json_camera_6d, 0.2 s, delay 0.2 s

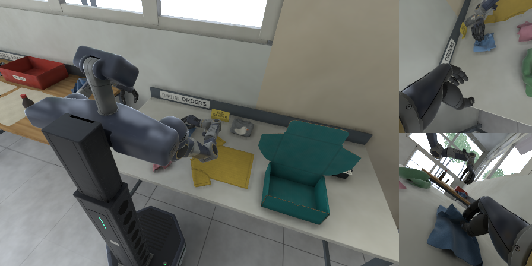R -113 -43 1382, -69 36 63, -64 -70 -31, 1, tips 16 41 123, 21 57 124, 4 57 125, -13 54 122, -27 56 109. L -453 -207 1332, -3 75 66, -96 15 -23, 46, tips 15 -16 125, 21 -77 126, 4 -77 126, -13 -78 122, -27 -80 109. Base. Camera 923, 4 -75 -66
{"right": {"position": [-0.113, -0.043, 1.382], "rotation": [-0.327, 0.617, -0.716, -0.644, -0.700, -0.309], "gripper": 0.001, "thumb": [0.016, 0.041, 0.123], "index": [0.021, 0.057, 0.124], "middle": [0.004, 0.057, 0.125], "ring": [-0.013, 0.054, 0.122], "little": [-0.027, 0.056, 0.109]}, "left": {"position": [-0.453, -0.207, 1.332], "rotation": [0.271, 0.640, -0.719, -0.962, 0.153, -0.226], "gripper": 0.046, "thumb": [0.015, -0.016, 0.125], "index": [0.021, -0.077, 0.126], "middle": [0.004, -0.077, 0.126], "ring": [-0.013, -0.078, 0.122], "little": [-0.027, -0.080, 0.109]}, "base": [0.000, 0.000, 0.000]}

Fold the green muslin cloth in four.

{"right": {"position": [-0.113, -0.043, 1.382], "rotation": [-0.327, 0.617, -0.716, -0.644, -0.700, -0.309], "gripper": 0.034, "thumb": [0.015, 0.023, 0.125], "index": [0.021, 0.070, 0.125], "middle": [0.004, 0.071, 0.126], "ring": [-0.013, 0.071, 0.122], "little": [-0.028, 0.072, 0.109]}, "left": {"position": [-0.453, -0.207, 1.332], "rotation": [0.271, 0.640, -0.719, -0.962, 0.154, -0.226], "gripper": 0.046, "thumb": [0.015, -0.017, 0.125], "index": [0.021, -0.077, 0.126], "middle": [0.004, -0.076, 0.126], "ring": [-0.013, -0.077, 0.122], "little": [-0.027, -0.080, 0.109]}, "base": [0.000, 0.000, 0.000]}
